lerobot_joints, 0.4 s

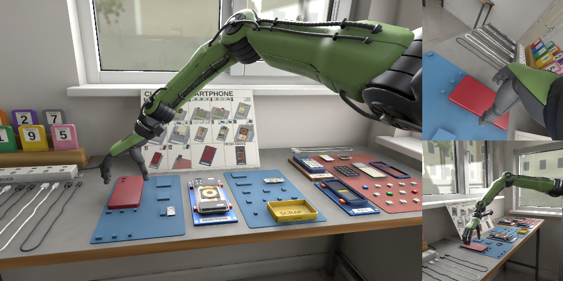R joints -53 116 73 18 116, 511 -560 47, 0 0 -100, 100 0 0, 91, tips 15 -6 124, 21 100 125, 4 100 125, -12 100 121. Torso joints 574. Base. Camera 383 94 375, -16 -93 -32, -99 17 2
{"j1.pos": -53.0, "j2.pos": 116.4, "j3.pos": 72.5, "j4.pos": 17.6, "j5.pos": 116.3, "grip.pos": 95, "thumb_x.pos": 15.2, "thumb_y.pos": -6.2, "thumb_z.pos": 124.3, "index_x.pos": 20.8, "index_y.pos": 99.8, "index_z.pos": 125.1, "middle_x.pos": 4.1, "middle_y.pos": 100.0, "middle_z.pos": 125.3, "ring_x.pos": -12.4, "ring_y.pos": 100.3, "ring_z.pos": 121.4, "t1.pos": 573.8, "forward.pos": 0.0, "left.pos": 0.0, "turn_left.pos": 0.0}

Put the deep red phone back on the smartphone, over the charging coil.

{"j1.pos": -53.0, "j2.pos": 116.5, "j3.pos": 72.6, "j4.pos": 17.5, "j5.pos": 116.4, "grip.pos": 95, "thumb_x.pos": 15.1, "thumb_y.pos": -6.1, "thumb_z.pos": 124.3, "index_x.pos": 20.9, "index_y.pos": 99.8, "index_z.pos": 125.1, "middle_x.pos": 4.0, "middle_y.pos": 99.9, "middle_z.pos": 125.4, "ring_x.pos": -12.5, "ring_y.pos": 100.8, "ring_z.pos": 121.6, "t1.pos": 543.7, "forward.pos": 0.0, "left.pos": 0.0, "turn_left.pos": 0.0}
